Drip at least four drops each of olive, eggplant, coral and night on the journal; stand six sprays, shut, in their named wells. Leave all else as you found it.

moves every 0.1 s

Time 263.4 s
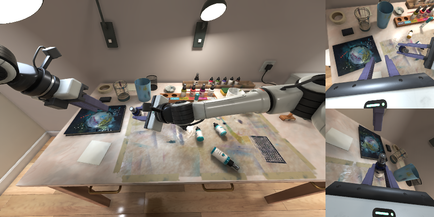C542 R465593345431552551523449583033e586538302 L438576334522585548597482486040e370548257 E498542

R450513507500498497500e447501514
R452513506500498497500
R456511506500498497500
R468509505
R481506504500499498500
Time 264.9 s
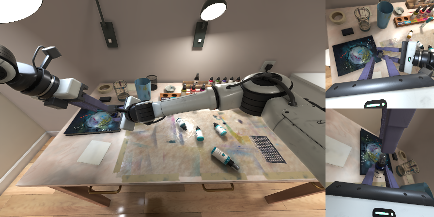C542 R441599347432556548517448584033e558539306 L438576334522585548597482486040e370548257 E498542

L505516509
L508524515500501501500
L510528518
L507522513
L503512507
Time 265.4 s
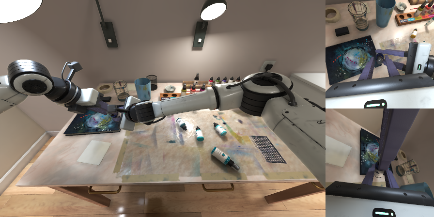C542 R441599347432556548517448584033e558539306 L442588341522585547597483486040e373553261 E498542

L501505502
L501501501
hold
L500499500500501500494
hold
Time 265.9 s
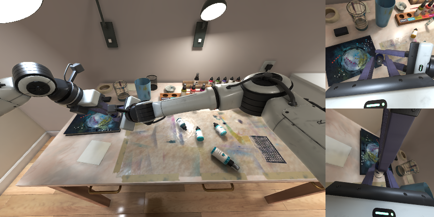C542 R441599347432556548517448584033e558539306 L442589341522585547597483485040e373553262 E498542

hold
hold
hold
L500500500500499500494
hold
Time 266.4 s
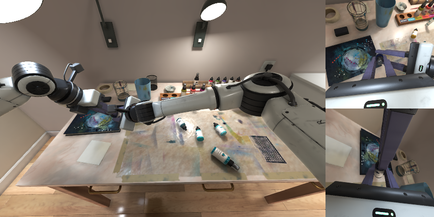C542 R441599347432556548517448584033e558539306 L442589341522585547597483486028e373553262 E498542

L500500500500500500494
hold
L500500500500500500494
hold
hold
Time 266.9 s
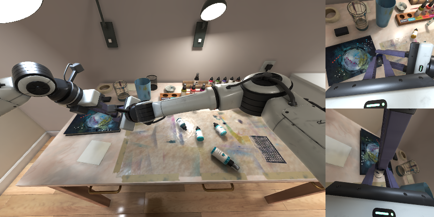C542 R441599347432556548517448584033e558539306 L442589341522585547597483486023e373553262 E498542

L500500500499497498500
L500500500495481489500
R500499500501501501500 L500500500490462479500
L500500500488453474500
L500500500487452473500
